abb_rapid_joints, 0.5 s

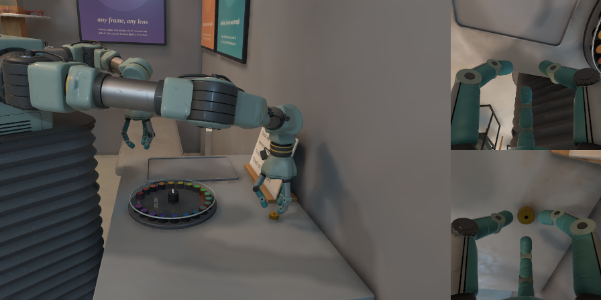R joints 88 60 -106 67 -110 87 -143, 521 -517 46, -1 0 -100, 56 -83 0, 39, tips 0 -28 146, 24 13 147, -24 14 146. L joints 92 11 -96 105 -121 100 -22, 421 -23 119, 0 0 -100, 9 -100 0, 39, tips 0 28 147, 24 -14 147, -24 -13 146. Torso joints 254. Base. Camera -204 -967 491, 71 63 -33, 68 -74 5
T_ROB_R: MoveAbsJ [87.9,59.7,-105.9,67.4,-109.6,87.2,-142.7], vmax, fine, tool0;
T_ROB_R: g_MoveTo 39.1;
T_ROB_R: Set_thumb [0.0,-27.7,146.1];
T_ROB_R: Set_index [23.9,13.4,146.5];
T_ROB_R: Set_middle [-23.8,13.8,146.5];
T_ROB_L: MoveAbsJ [92.1,11.1,-96.5,104.8,-120.7,100.4,-22.0], vmax, fine, tool0;
T_ROB_L: g_MoveTo 39.4;
T_ROB_L: Set_thumb [0.0,28.0,146.6];
T_ROB_L: Set_index [23.7,-13.9,146.8];
T_ROB_L: Set_middle [-24.0,-13.5,146.5];
Set_torso [253.5];
Set_base [0.0,0.0,0.0];

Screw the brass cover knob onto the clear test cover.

T_ROB_R: MoveAbsJ [86.2,59.2,-105.6,66.5,-109.2,85.5,-142.1], vmax, fine, tool0;
T_ROB_R: g_MoveTo 39.3;
T_ROB_R: Set_thumb [0.0,-27.5,146.1];
T_ROB_R: Set_index [23.6,12.9,146.4];
T_ROB_R: Set_middle [-23.6,13.3,146.4];
T_ROB_L: MoveAbsJ [92.1,11.0,-96.5,104.8,-120.7,100.4,-22.1], vmax, fine, tool0;
T_ROB_L: g_MoveTo 39.9;
T_ROB_L: Set_thumb [0.0,27.4,146.9];
T_ROB_L: Set_index [24.0,-14.2,146.9];
T_ROB_L: Set_middle [-24.4,-13.6,146.6];
